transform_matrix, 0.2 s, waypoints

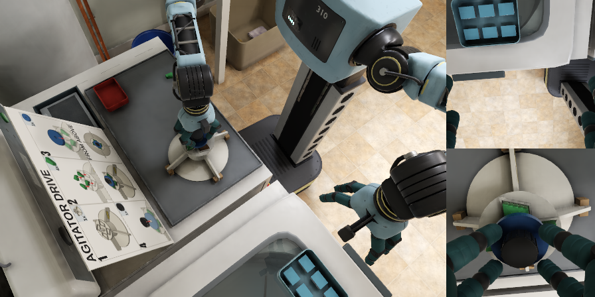R 476 64 136, 1 0 -100, -100 2 -1, 30, tips 19 -23 131, 19 23 131, -19 23 130, -19 -25 130. L 350 450 300, 0 0 -100, 0 -100 0, 112, tips 19 66 131, 19 -66 131, -19 -66 131, -19 66 131. Base. Camera 648 422 882, -25 -35 -90, -86 51 4
right matrix: -0.019 -1.000 0.005 0.476 -1.000 0.019 0.003 0.064 -0.003 -0.005 -1.000 0.136; gripper: 0.030; thumb: 0.019 -0.023 0.131; index: 0.019 0.023 0.131; middle: -0.019 0.023 0.130; ring: -0.019 -0.025 0.130
left matrix: 1.000 0.000 -0.002 0.350 0.000 -1.000 -0.002 0.450 -0.002 0.002 -1.000 0.300; gripper: 0.112; thumb: 0.019 0.066 0.131; index: 0.019 -0.066 0.131; middle: -0.019 -0.066 0.131; ring: -0.019 0.066 0.131
base: 0.000 0.000 0.000

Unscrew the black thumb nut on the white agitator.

right matrix: -0.610 -0.792 0.003 0.475 -0.792 0.610 0.006 0.064 -0.007 0.001 -1.000 0.136; gripper: 0.029; thumb: 0.019 -0.022 0.131; middle: -0.019 0.022 0.131; ring: -0.019 -0.023 0.131
left matrix: 1.000 0.000 -0.001 0.349 0.000 -1.000 -0.001 0.450 -0.001 0.001 -1.000 0.300
